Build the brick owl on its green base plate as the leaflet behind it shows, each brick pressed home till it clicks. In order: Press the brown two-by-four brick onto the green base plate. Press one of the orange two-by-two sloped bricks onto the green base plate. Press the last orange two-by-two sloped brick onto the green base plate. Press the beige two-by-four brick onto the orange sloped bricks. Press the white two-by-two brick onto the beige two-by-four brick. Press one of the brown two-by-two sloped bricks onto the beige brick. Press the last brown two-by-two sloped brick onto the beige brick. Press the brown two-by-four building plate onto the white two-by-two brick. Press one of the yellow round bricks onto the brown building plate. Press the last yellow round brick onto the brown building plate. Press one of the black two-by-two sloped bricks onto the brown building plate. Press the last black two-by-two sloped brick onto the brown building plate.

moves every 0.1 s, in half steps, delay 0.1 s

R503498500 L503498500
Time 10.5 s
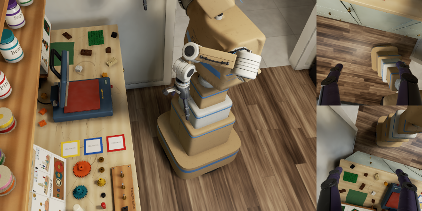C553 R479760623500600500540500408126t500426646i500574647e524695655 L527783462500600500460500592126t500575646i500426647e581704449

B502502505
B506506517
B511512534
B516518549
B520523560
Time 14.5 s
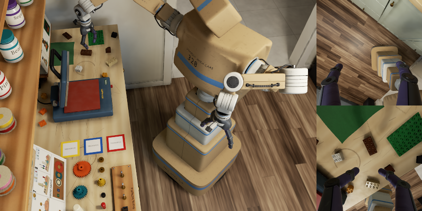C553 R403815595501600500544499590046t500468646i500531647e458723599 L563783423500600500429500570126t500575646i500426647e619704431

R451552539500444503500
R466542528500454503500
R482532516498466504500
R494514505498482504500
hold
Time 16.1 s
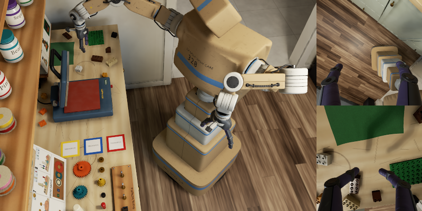C553 R395825601501600500509500600047t500468646i500531647e453733596 L563783423500600500429500570126t500575646i500426647e619704431

hold
R509496496
R539492476500504500500
R570488453500508500500
R586492441500510500500
R583500444500512500500
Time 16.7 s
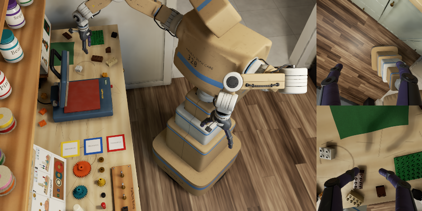C553 R404824595500600500513500599047t500468646i500531647e458724600 L563783423500600500429500570126t500575646i500426647e619704431

R554502465
R522500486
hold
hold
R504514499t500505500i500495500
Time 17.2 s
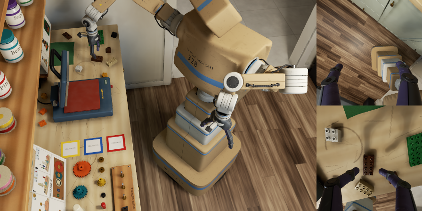C553 R413825589500600500517500599047t500468646i500531647e460722602 L563783424500600500429500570126t500575646i500426647e618704431

R505534496500502500500
R503538498t500505500i500495500
R502528499t500505500i500495500
R503512500t500505500i500495500
Rt500505500i500495500
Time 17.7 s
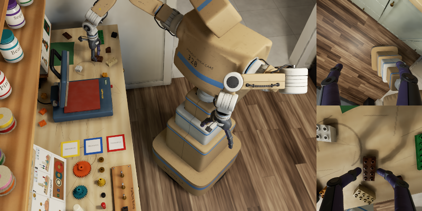C553 R413833588501600500518500598034t500475646i500525647e457727601 L563783423500600500429500570126t500575646i500426647e618704431

Rt500505500i500495500
R503496500t500501500i500498500
Rt500511496i500482493
R503494500t500522490i500466483
R501482504500502500500t500530485i500457475
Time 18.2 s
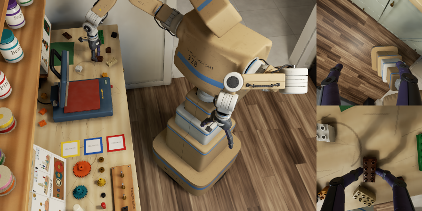C553 R413833588500600500518500598025t500479645i500521646e457727601 L563783423500600500429500570126t500575646i500426647e618704431

R500468513500510500500i500459476
R492468543500530500500i500458476
R486476575500550500500
R481484599500564500500
R479490606501572502500
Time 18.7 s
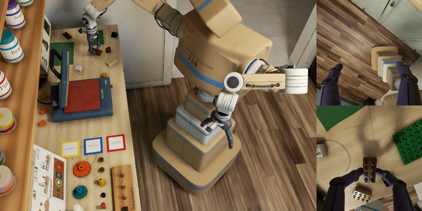C553 R409827605500600499554501584025t500480645i500521646e460727608 L563783424500600500429500570126t500575646i500426647e618704431

R477492607503576500500
R478494604503576500500
R479494603503576500500
R482496596501574502500
R487504572501560502500
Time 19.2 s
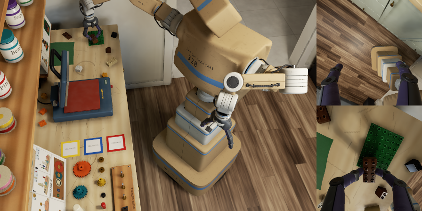C553 R403827629500600499593500536025t500480645i500521646e458738612 L563783423500600500429500570126t500575646i500426647e619704431

R493510545501542502500
R498508521503522500500
hold
hold
hold
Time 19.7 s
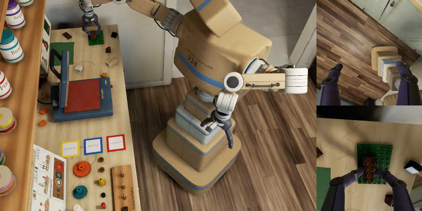C553 R402829635500600500598500517025t500480645i500521646e456743612 L563783423500600500429500570126t500575646i500426647e619704431

R500496500500502500500
R497498500
R499504498
R502508499
R504506502
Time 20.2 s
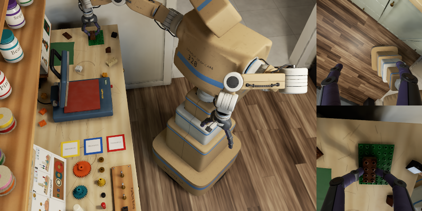C553 R401830635500600500599499516025t500480645i500521646e455745611 L563783423500600500429500570126t500575646i500426647e619704431

R502502503
hold
R503498498
R504498495
R506498495
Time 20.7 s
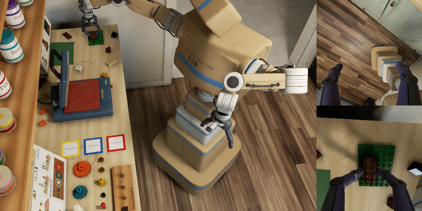C553 R401831635500600500599500516025t500480645i500521646e455746611 L563783423500600500429500570126t500575646i500426647e619704431

hold
R508498501
R507498502
R504496505
R502498503
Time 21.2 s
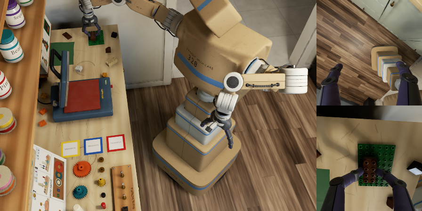C553 R401831635500600500599500516025t500480645i500521646e456745611 L563783423500600500429500570126t500575646i500426647e618704431

R502500499
R503508498
R503518498
R503522498
R503526500
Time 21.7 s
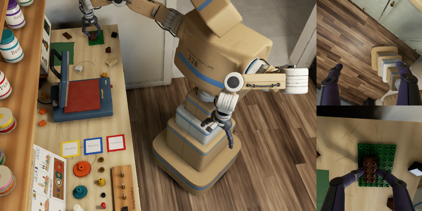C553 R401833635500600501599500516024t500480645i500521645e455747611 L564783423500600500429500570126t500575646i500426647e618704431

hold
R504522499
hold
hold
R504508499t500521491i500466485
R504496499t500507498i500487497
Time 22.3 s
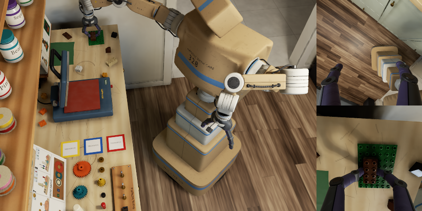C553 R401833635500600501599500516025t500481644i500522645e455747611 L564783423500600500429500570126t500575646i500426647e618704431

R504494499t500499500i500501500
R504492499t500497500i500503500
R504480499t500496500i500504500
R508464497t500491500i500508500
R524450482t500491501
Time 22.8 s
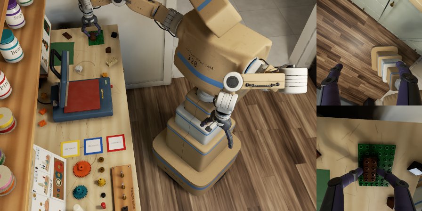C553 R401829635500600500599500517035t500475645i500527646e456744611 L563783424500600500429500570126t500575646i500426647e619704431

R545448467
R562454456i500502501
R570466453
R576472448
R579472446e555460537
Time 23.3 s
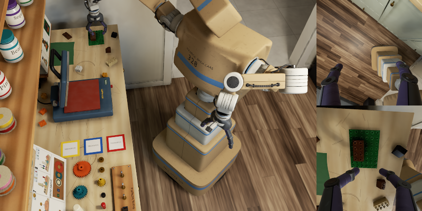C553 R416819624499600500599501517047t500468646i500532647e469730624 L563783424500600500429500570126t500575646i500426647e618704431

R583472444
R583472444499500498500
R583472444
R581472442
R581472442
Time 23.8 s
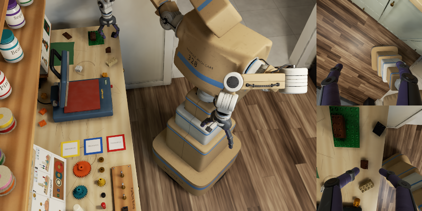C553 R436813609499600501599501517047t500468646i500532647e483721631 L563783424500600500429500570126t500575646i500426647e618704431

R578474444
R565478454
R549482466
R530488480
R514494492
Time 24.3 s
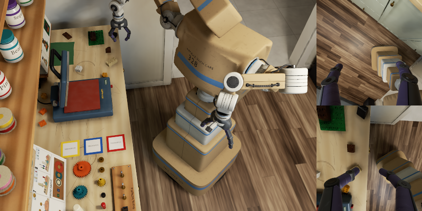C553 R450808599499600500599501517047t500468646i500532647e489718632 L563783423500600500429500570126t500575646i500426647e618704431

hold
hold
hold
hold
B501500501
B505502508
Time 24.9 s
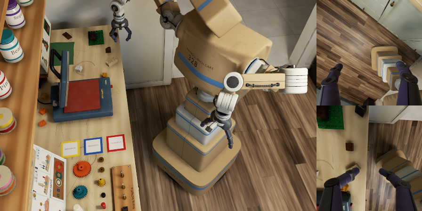C553 R450808599500600500599500516047t500468646i500532647e489718632 L563783423500600500429500570126t500575646i500426647e618704431

B512504519
R502496496 B521507532
B528510543
B534512553
B540514562
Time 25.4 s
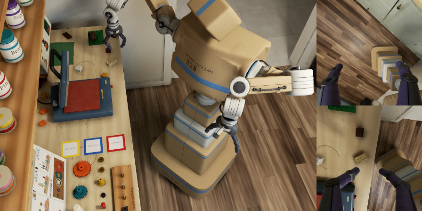C553 R440808576500600500596500527047t500468646i500532647e472718609 L571783413500600500422500562126t500575646i500426647e626704426

B546517571
B548519576
B548518575
B548518575
B547518574
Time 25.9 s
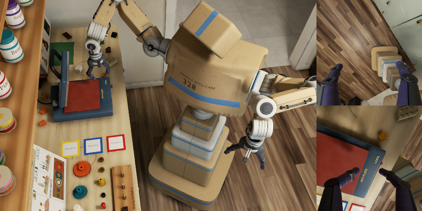C553 R425808515500600500586500551047t500468646i500532647e447718554 L594783392500600500408500540126t500575646i500426647e645704419

B543516567
B540514561
B533512550
B526509540
B518506528
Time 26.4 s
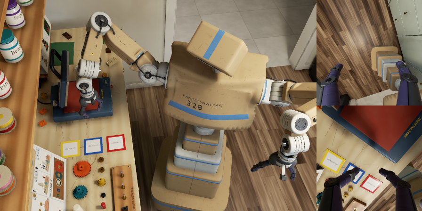C553 R426808462500600500573500569047t500468646i500532647e439718510 L617783379500600500402500519126t500575646i500426647e660704417

B509503515
hold
hold
hold
hold
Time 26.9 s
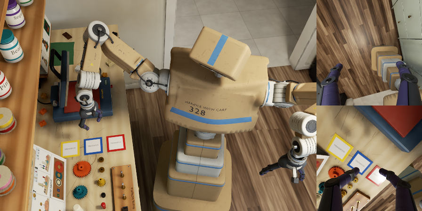C553 R427808454500600500570500571047t500468646i500532647e438718504 L621782379500600500401500515126t500575646i500426647e661704417

hold
hold
hold
R490500503501502502500
R472506503502502503500
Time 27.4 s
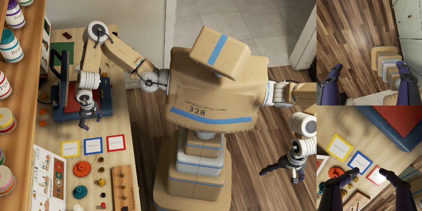C553 R427808454500600500570500571047t500468646i500532647e438718503 L621783378500600500401500515126t500575646i500426647e661704416

R451514504505504504500
R435518503506506505500
R421522504509508508500
R414524504510508510500
R415522506510508510500
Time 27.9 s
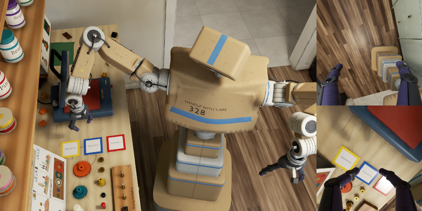C553 R410813455496600506574499567047t500468646i500532647e433722494 L621783378500600500401500515126t500575646i500426647e661704416

R416522505508508511500
R419522505508508511500
R425520503508506511500
R441516504507506510500
R460510503505504506500
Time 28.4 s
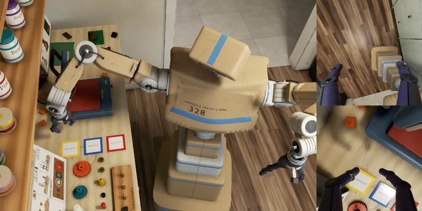C553 R388820456490598515578499562047t500468646i500532647e428728482 L621783378500600500401500515126t500575646i500426647e661704417

R480502503502502506500
R494498502
hold
hold
R487498510
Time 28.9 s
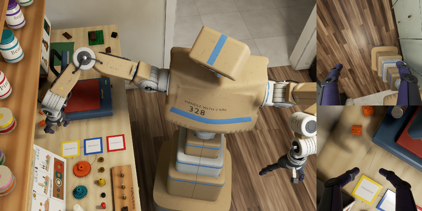C553 R384821456487598517579500561047t500468646i500532647e427729480 L621783378500600500401500515126t500575646i500426647e661704417

R470498517
R454500525500498500500
R440500530
R431500534500498500500
R429502535
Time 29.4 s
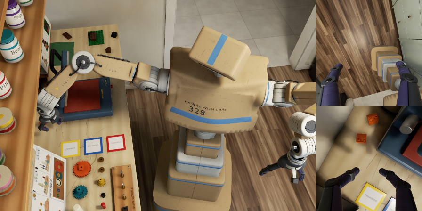C553 R373822461488598516579500562047t500468646i500532647e425734475 L621783378500600500401500515126t500575646i500426647e661704417

R434508542
R441516549500500503500
R455518546
R468516541500502503500
R486508525
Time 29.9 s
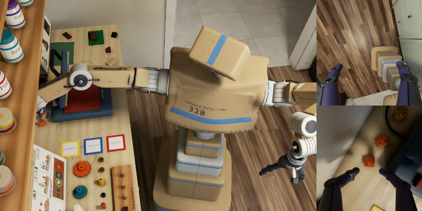C553 R357826472488598516579499562047t500468646i500532647e423746469 L621783378500600500401500515126t500575646i500426647e662704417

R497502510
hold
hold
R506502498500504500500t500504501i500494500
R512510496500506500500
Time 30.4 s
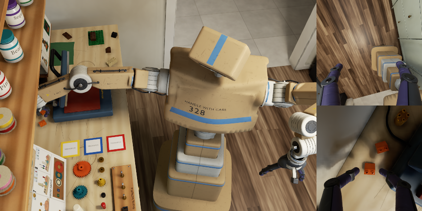C553 R356828473488598516580500560046t500469646i500531647e423747469 L621783378500600500401500515126t500575646i500426647e661704417

R510522497t500505500
R507530500t500506500i500494500
R502522503t500506500i500494500
Rt500505500i500494500
R504496502t500506500i500494500
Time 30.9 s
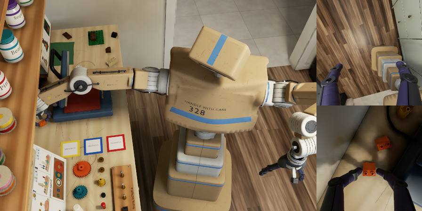C553 R357834473488598517581500559030t500477646i500523647e423749469 L621783378500600500401500515126t500575646i500426647e661704417

Rt500506498i500490497
Rt500518493i500474489
Rt500528486i500460477
R504490502t500530484i500457474
R504482502t500530484i500457474
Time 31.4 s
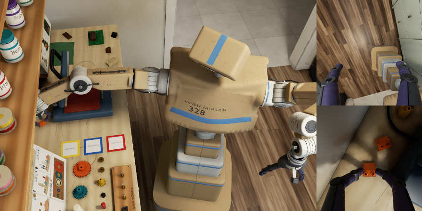C553 R357833473488598517581500559025t500479646i500521646e423749469 L621783378500600500401500515126t500575646i500426647e661704417

R503472500t500530485
R504468499
R512470486
R524476475
R543482463
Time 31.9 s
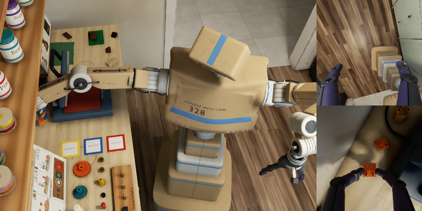C553 R358828471488598516581500559024t500480645i500521646e423744469 L621783378500600500401500515126t500575646i500426647e661704417

R560486460500502500500
R573486461
R578482464
R575480469
R568480474
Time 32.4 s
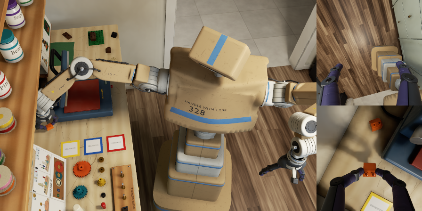C553 R374824460487598517581501559024t500480645i500521646e426734478 L621783378500600500401500515126t500575646i500426647e661704417

R559482479
R545484487500498497500
R539484499
R542480513e511474522
R559470526e520462540
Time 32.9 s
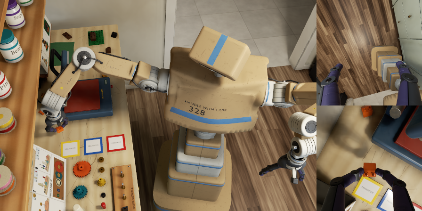C553 R386820456487598517580500559024t500480645i500521646e428728483 L621783378500600500401500515126t500575646i500426647e661704416

R579460536e529456556
R593456541e535456561
R599452543
R597452543
R591456542
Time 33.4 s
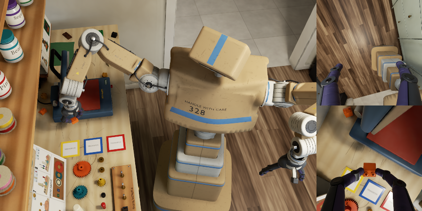C553 R408810466487598516580501559024t500480645i500521646e438716500 L621783378500600500401500515126t500575646i500426647e661704416

R571466532
R550476523
R526486511
hold
hold
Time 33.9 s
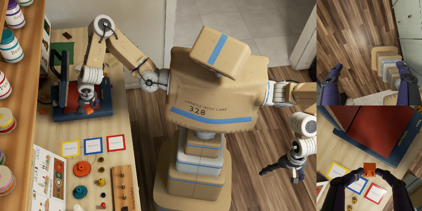C553 R421804472487598517580500559024t500480645i500521646e444712506 L621783378500600500401500515126t500575646i500426647e661704416

hold
hold
hold
B499499498
B496497490
B492495478
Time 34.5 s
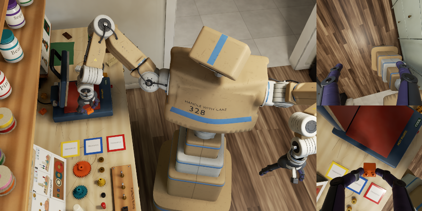C553 R421804472488598517581500559024t500480645i500521646e444712508 L620783378500600500401500515126t500575646i500426647e660704416

B487492465
B483489454
R501498504 B479486444
B475485436
B472483428
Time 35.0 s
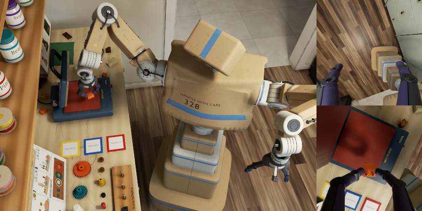C553 R418804504491598519589500546024t500480645i500521646e448712540 L601783380500600500405500531126t500575646i500426647e644704411

B471482424
B469481421
B468481418
B469482421
B470482423
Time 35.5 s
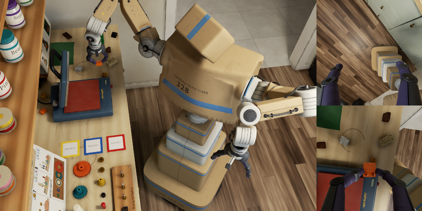C553 R426804562496598520598500519024t500480645i500521646e465712587 L567782392500600500417500556126t500575646i500426647e617704409

B471483425
B475485434
B477486440
Rt500529486i500456474 B481488451
B485490462
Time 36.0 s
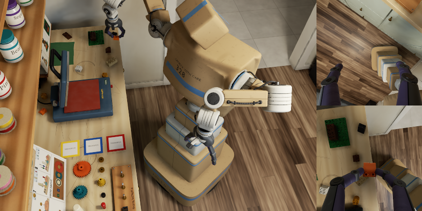C553 R447804608501598521600500494024t500480645i500521646e489712622 L541783409500600500433500575126t500575646i500426647e595704413

B490493473
B495496485
hold
hold
hold
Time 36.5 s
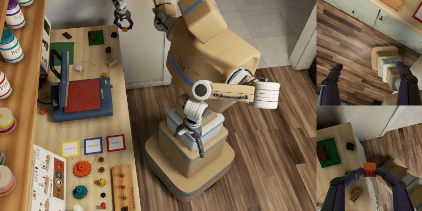C553 R454804620503598521599500487024t500480645i500521646e495712629 L535783414500600500439500579126t500575646i500426647e590704414

hold
hold
hold
hold
hold
R503506500e497512500 L503508500e495522486
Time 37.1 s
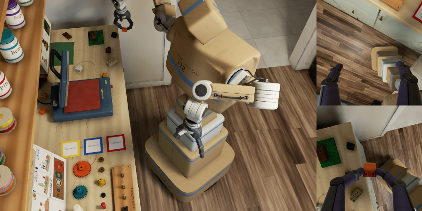C553 R454804620503598521599500488024t500480645i500521646e494712629 L535783414500600500438500579126t500575646i500426647e590704414

R503524500e497528500 L503526500e491552474
R502540499e496544501 L504542499e486574468
R502548499e494548502 L502550499e489576471
R503548500e496548501 L503550500e491562482
R503542500e497544500 L503544500e494550492
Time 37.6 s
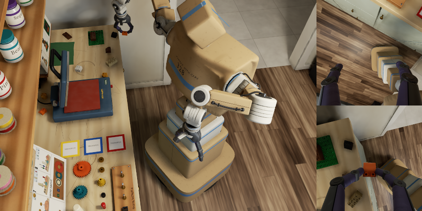C553 R454815619503598521599500488024t500480645i500521646e494722629 L535794414500600500438500579126t500575646i500426647e588721407

R503536500e499540498 L503536500e496540498
R504532499e502538496 L504532499e498538501
R503516500e505526494 Le501526504
R503500500e503510498
hold
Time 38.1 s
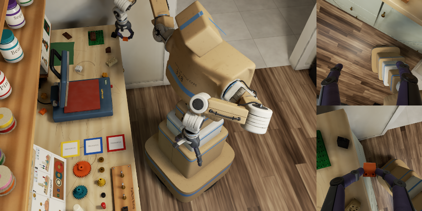C553 R454822620503598521599500488024t500480645i500521646e495730628 L535800414500600500438500579126t500575646i500426647e588728408

hold
hold
R488498504500512500500
R470498510500526500500
R445498516500542500500e444494472
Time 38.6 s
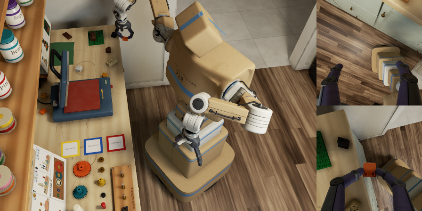C553 R452821620504598520598500482024t500480645i500521646e491730628 L535800414500600500438500579126t500575646i500426647e588728407

R427498522500554500500e427496462
R415498526501564502500e414504454
R407498529501572502500e406514450
R407498529501574502500e404528444
R407498529501574502500e400538432
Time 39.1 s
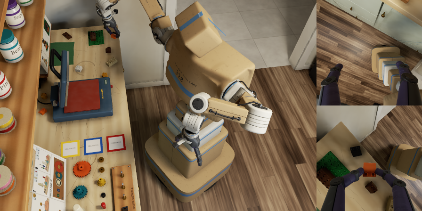C553 R431822626515598515574499433024t500480645i500521646e469733615 L535800414500600500438500579126t500575646i500426647e588728407

R411500528501572502500e401552427
R419500528502570503500e405568426 L503498500
R441508521502558503500e432570449
R462512513501542502500
R483508508500524503500
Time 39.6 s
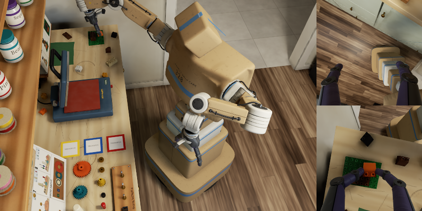C553 R411823632521598505524500403024t500480645i500521646e448749600 L535800414500600500439500579126t500575646i500426647e589728407

R497502502500510503500
R502496499
hold
R502498499
R504514499
